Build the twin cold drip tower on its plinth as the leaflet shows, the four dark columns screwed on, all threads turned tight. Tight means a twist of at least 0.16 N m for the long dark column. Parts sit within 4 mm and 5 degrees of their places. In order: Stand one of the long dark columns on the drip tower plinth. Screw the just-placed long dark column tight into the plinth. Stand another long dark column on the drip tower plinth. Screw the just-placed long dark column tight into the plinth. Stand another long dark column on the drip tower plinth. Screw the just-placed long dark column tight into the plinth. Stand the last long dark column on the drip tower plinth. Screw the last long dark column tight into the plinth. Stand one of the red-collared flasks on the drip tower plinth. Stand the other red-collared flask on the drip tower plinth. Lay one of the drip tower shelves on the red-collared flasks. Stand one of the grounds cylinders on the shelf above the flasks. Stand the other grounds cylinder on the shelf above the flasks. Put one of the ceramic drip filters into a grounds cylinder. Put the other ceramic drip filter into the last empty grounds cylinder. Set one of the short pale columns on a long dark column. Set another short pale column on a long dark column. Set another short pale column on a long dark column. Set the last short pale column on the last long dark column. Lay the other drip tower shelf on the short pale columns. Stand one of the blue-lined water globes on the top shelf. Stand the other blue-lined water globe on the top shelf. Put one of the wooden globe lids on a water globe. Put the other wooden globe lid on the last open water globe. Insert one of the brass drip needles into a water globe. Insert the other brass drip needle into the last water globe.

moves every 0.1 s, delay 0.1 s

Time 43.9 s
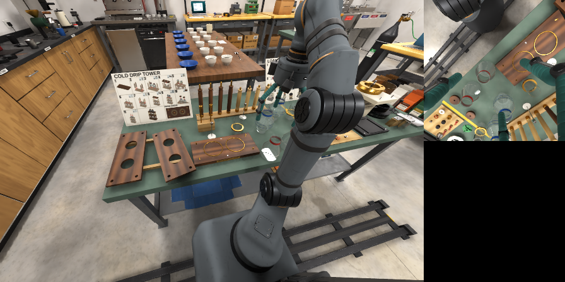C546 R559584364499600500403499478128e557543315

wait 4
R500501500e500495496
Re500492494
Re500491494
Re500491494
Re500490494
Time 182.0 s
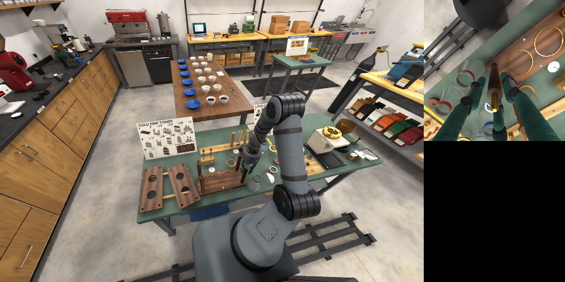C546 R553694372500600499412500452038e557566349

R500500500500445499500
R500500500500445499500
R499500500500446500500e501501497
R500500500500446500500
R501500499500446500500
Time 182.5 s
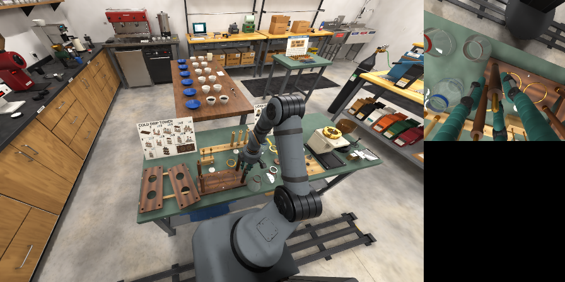C546 R553694372500600500497500400038e557566348

R500500500500446500500
R500500501500446499500
R500500500500446499500
R500500500500446500500
R500500500500446500500
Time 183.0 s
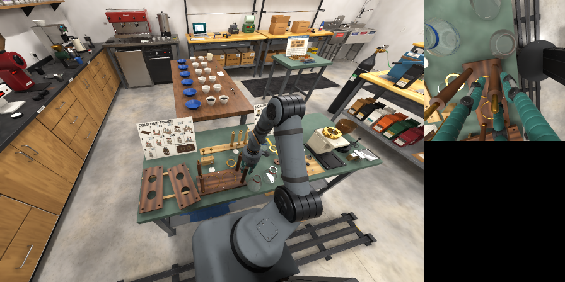C546 R553694372500600501585500447038e558566348

R500500500500449500500
R500500500500468500500
hold
R500500500500499500500
hold
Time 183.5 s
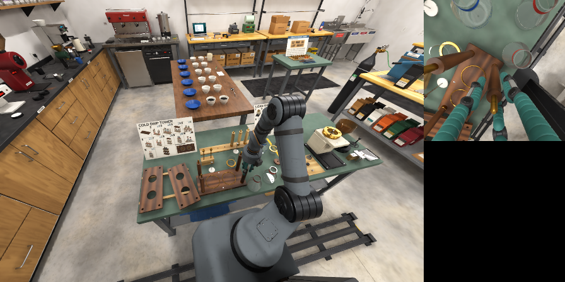C546 R553694372500600500600500493038e558566348

hold
R500500500500505500477
R500500500500513500500e501502497
R500500500500528500500
R501500500500543500500
R501500501500550500500
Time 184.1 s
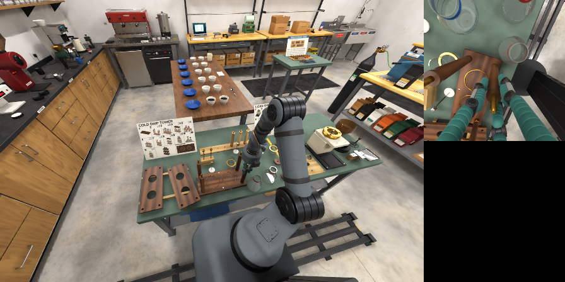C546 R553694372500600500589500454025e558567348

R501500501500551500500
R501500501500551500500
R501500501500551500500
R501500501500552500500
R501500501500551500500
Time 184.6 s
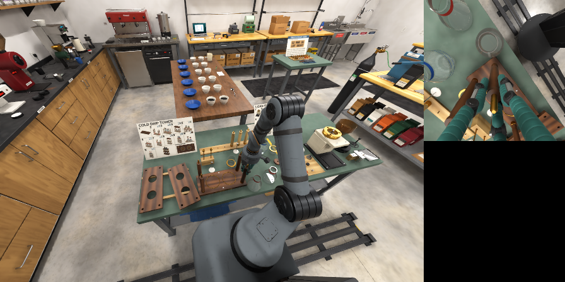C546 R553694372501600500512500401024e557566349

R501500501500551500500e501501499
R501500501500552500500
R501500501501551500500
R501500501501551500500
R501500501500551500500
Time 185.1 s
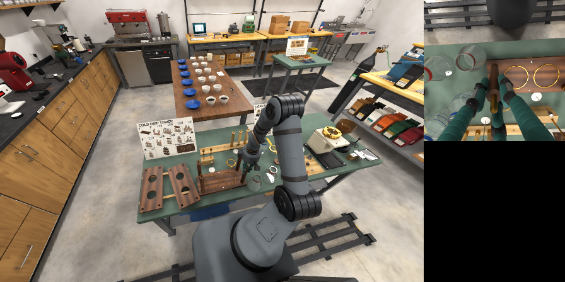C546 R553694372501600499425500434024e557566349

R501500501500552501500
R501500501501552501500
R501500501501551500500e501499498
R501500501500551500500
R501500501500551500500
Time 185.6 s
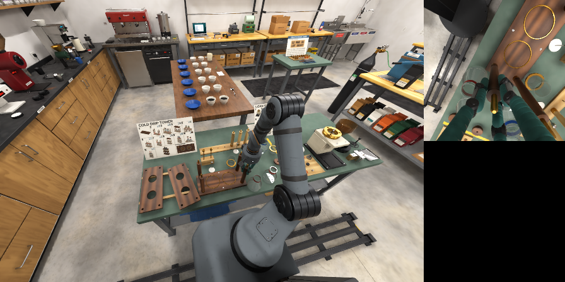C546 R553694372500600499401500516024e557566349

R501500501500551500500
R501500501500551500500
R501500501500551500500
R501500501500551500500
R501500501500551500500e501500499
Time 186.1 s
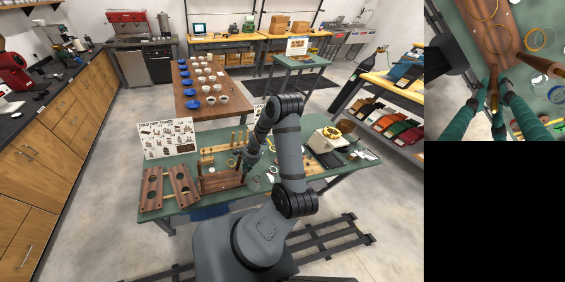C546 R553694372499600499458500591024e557566350

R501500501500551500500
R501500501501551500500
R501500501501551500500
R501500501500551500500
R501500501500550500500
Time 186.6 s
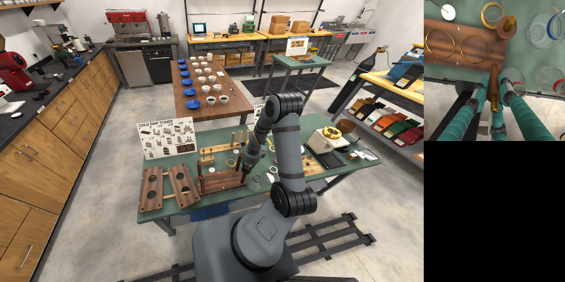C546 R553695372500600500551500586024e557565351

R501500501500551501500
R501500501500548501500
R501500501500530500500e501500497
hold
hold
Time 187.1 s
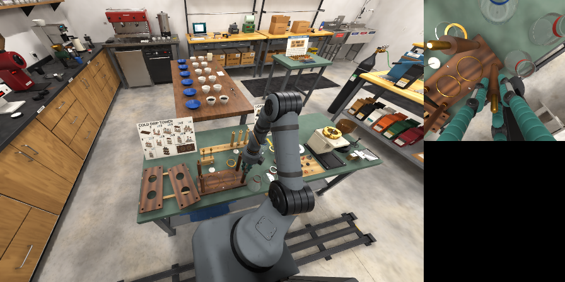C546 R553694372500600500596500528024e556565352

hold
R501499501501495500513
R501499501501488500500
R501500501500472500500
R500501500499456500500
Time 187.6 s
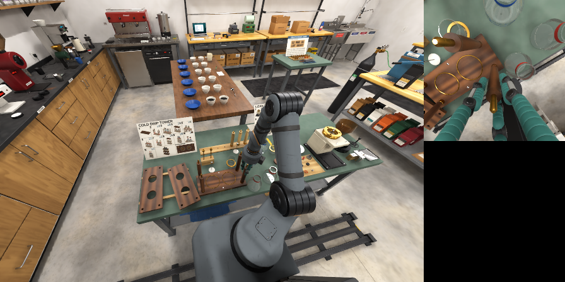C546 R553694372500600501588500548037e556565351

R500500500500449500500
R500500500500449500500
R500500499500449500500
R500500500500449500500
R500500500500449500500
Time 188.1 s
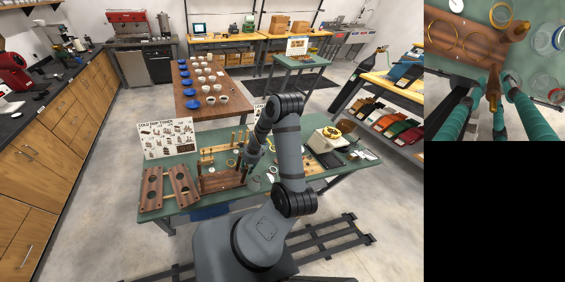C546 R553694372499600500509500600038e557565350

R500500500500449500500
R500500500500449500500
R500500500500449500500
R500500500500449500500
R500500500500448500500
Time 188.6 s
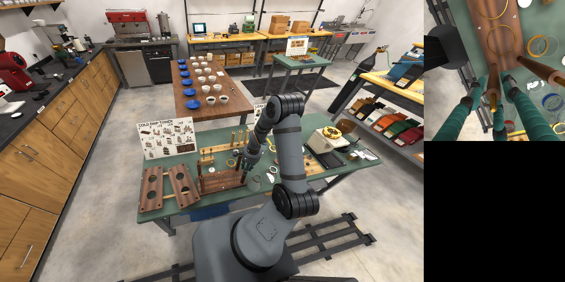C546 R553694372500600499423500563038e557566350

R500500500500449500500
R500500500500449500500
R500500500500449500500
R500500500500449500500
R500500500500449500500
